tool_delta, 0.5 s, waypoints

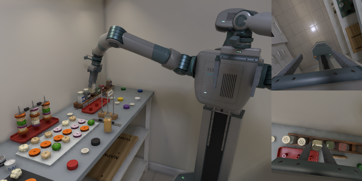R -327 439 1388, -24 97 9, 35 0 94, 43. L 395 233 718, 0 100 0, -80 0 60, 128. Base. Camera 563, 1 32 95, 100 -2 0

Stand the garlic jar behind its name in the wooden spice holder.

R500499516500501500492 L500499500 B500500500
